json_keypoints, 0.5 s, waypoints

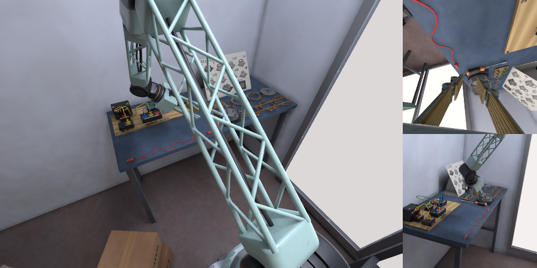R 808 -169 139, -6 -74 -67, 92 -30 25, 45. Base. Camera 54 173 744, 65 -33 -68, -45 -89 0
{"arm": {"points": [815.4, -79.6, 219.4, 778.5, -158.9, 131.0, 838.4, -178.5, 147.6]}, "base": [0.0, 0.0, 0.000]}

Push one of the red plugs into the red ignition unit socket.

{"arm": {"points": [747.2, -77.5, 117.9, 716.7, -188.2, 70.3, 781.9, -187.2, 70.7]}}
